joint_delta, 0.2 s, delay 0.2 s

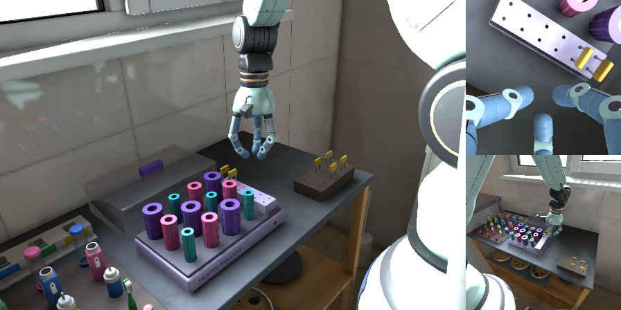R joints 15 29 110 11 40 -26, 421 -92 894, -7 10 -99, 100 5 -6, 22, tips 0 -19 146, 17 9 146, -17 10 146. Torso joints 283. Base. Camera -95 445 1272, 66 -60 -46, -69 -72 -5

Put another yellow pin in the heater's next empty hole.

R597515513469459427501t500500500i501500500m499500500 B500500500
